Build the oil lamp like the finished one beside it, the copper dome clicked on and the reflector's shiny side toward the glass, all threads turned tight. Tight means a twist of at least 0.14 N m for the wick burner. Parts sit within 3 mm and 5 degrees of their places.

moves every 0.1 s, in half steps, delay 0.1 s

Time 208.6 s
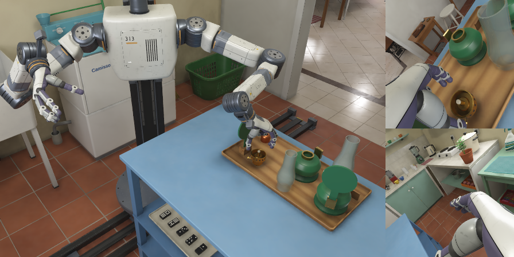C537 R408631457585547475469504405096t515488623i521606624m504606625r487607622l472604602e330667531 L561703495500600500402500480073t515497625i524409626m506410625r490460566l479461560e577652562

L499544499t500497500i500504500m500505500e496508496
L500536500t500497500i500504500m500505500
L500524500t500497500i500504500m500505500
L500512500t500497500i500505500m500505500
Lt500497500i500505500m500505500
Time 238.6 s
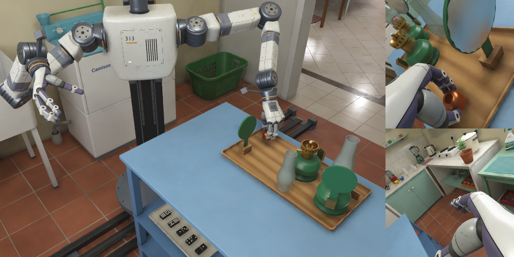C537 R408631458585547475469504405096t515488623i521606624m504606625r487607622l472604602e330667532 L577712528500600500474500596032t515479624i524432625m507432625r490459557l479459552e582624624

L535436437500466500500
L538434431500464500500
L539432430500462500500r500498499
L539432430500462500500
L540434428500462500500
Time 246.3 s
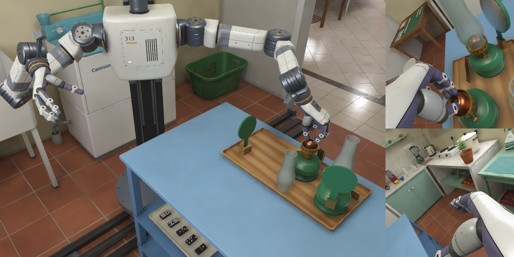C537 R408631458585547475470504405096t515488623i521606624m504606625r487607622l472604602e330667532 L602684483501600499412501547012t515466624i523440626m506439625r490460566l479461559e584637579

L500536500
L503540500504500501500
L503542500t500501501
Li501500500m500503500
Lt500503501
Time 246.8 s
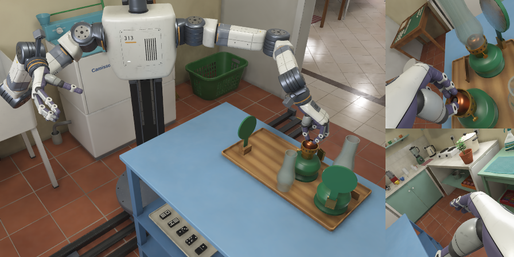C537 R407631458585547475470504405096t515488623i521606624m504606625r487607622l472604602e330667532 L602684483501600499412501547012t515465623i523439626m506437626r490460566l479461559e584637579

Lm500505499
Lt500504502i500501499
Lt500504502m500506499
L503542500t501499500i499504499m500505498r500500499
L503544500t501497499i499504499r500500498l500500498
L503546500t501496499r500500497
L503550500r500500497l501500497
L503552500l501499498
L503554500r500499498
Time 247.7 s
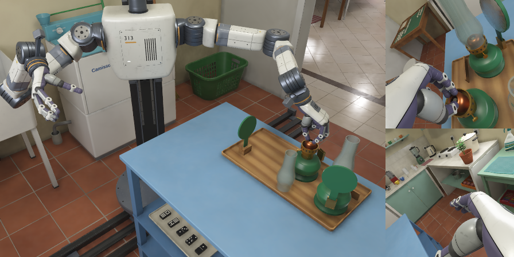C537 R407631459585547475470503405096t515488623i521606624m504606625r487607622l472604602e330667532 L602685483501600498412502547011t515465623i524441625m506437626r490460563l479461557e584637579

Lr500499499
L504556498
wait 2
L504546498t501499500i500501500m500503499r500500501l500500501
L504534498t500510502i500490501m500494500r500500502l500500502
L504512498t500522502i502479501m500483500
L501490499501502501500t500526502i502476500m500480500r500500502l500500502
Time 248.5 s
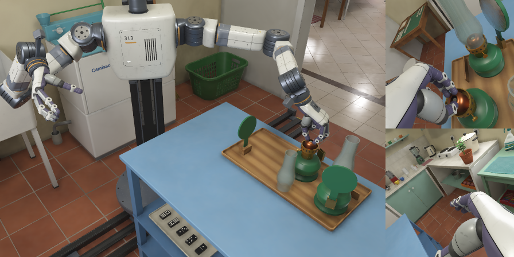C537 R408631458585547475469504405096t515488623i521606624m504606625r487607622l472604602e330667532 L602685483500600500412500547022t515468623i524432626m506430626r490459564l479460558e584637578

L494472497493502504500t500527501i499484500r500500502
L484456496483500509500t500511499i498493499
L473464494474500514500t500503500l500501501
L469482490468500517500
L468496484465500519500
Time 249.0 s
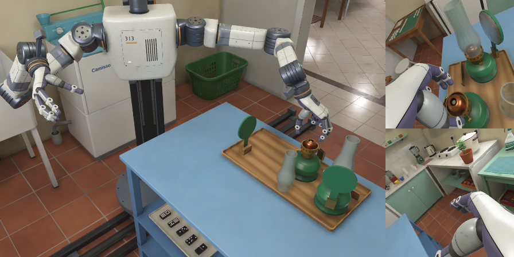C537 R408631458585547475470504405096t515488623i521606624m504606625r487607622l472604602e330667531 L598678481492599485412501548061t515492624i523416625m506416625r490459566l479461559e585636584

L468498484464500521500
L466498484462500522500
L464500486462500522500
L467504483464500521500
L473508482467500518500
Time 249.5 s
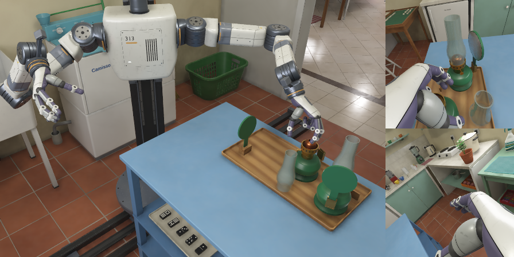C537 R408631458585547475470504405096t515488623i521606624m504606625r487607622l472604602e330667531 L589677476476586455412500548060t515491625i523416625m506416625r490459566l478461560e586636592

L480510486475500515500
L486508492482500510500
L493504496
hold
hold
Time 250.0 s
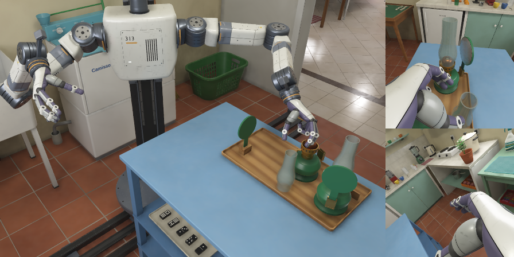C537 R408631457585547475470504405096t515488623i521606624m504606625r487607622l472604602e330667531 L585679473470577444412500548060t515491625i523416625m506416625r490459566l478461560e586636595

hold
L494514489t500496500i500505500m500505500
L488526481
L482538472499500501500t500496500i500505501m500505500e498512470
L484540471t500496500i500505501m500505500e498508470
L485538472t500496500i500505500m500505500e496510469
L487532476t500496500i500506500m500505500
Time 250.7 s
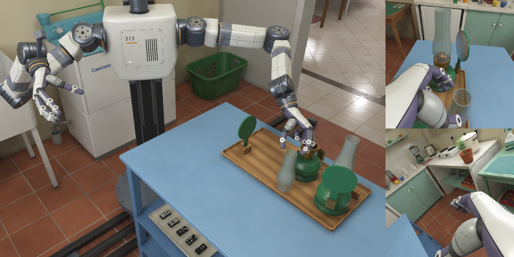C537 R408631457585547475469504405096t515488623i521606624m504606625r487607622l472604602e330667531 L582686467469577444412500548048t515486625i523423626m506423625r490459566l478461560e586639588

L491524483t500496500i500506500m500505500
L494516489t500496500i500506500m500505500
L498508496t500495500i500506500m500505500
Lt500499500i500507500m500505500
Lt500496499i500502499m500501499
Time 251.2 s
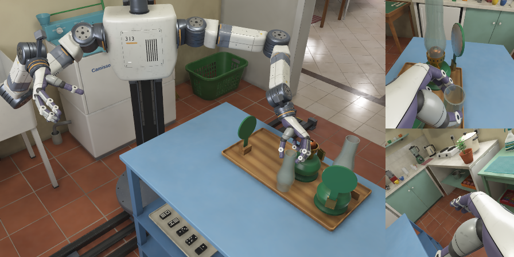C537 R408631457585547475469504405096t515488623i521606624m504606625r487607622l472604602e330667531 L581690464469576443412500548037t515482625i523430626m506429625r490459566l478461560e585640585

Lt500490498i500504498m500503498r500500498l500500498
Lt501483497i499505498m500504498r500500497l501500497
Lt501484497i499507498m500506498
Li499508498r500500497l501499497
Lm500507498r500500497
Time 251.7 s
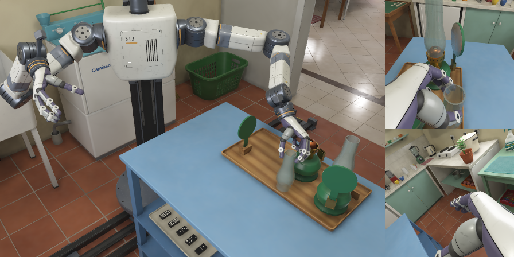C537 R408631457585547475470504405096t515488623i521606624m504606625r487607622l472604602e330667531 L580690464469577444412500548035t515480624i524431625m506430625r490460563l479461557e585640585

Ll500500498
L500496500r500500497l500500498
L500488500
L501468501r500499497l500499498
L503444503
L507418507
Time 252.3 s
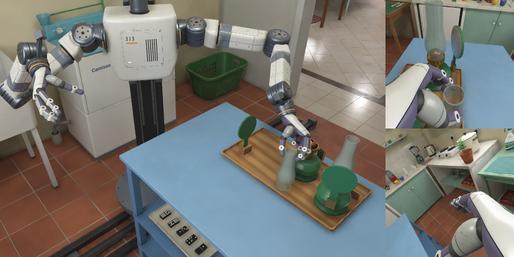C537 R408631457585547475469504405096t515488623i521606624m504606625r487607622l472604602e330667531 L581686464469577444412500548035t515480624i524431625m506430625r490459558l479460553e585640585

L516400512r499499498l500499499
L523392519
L529392525
L539398534
L552408544
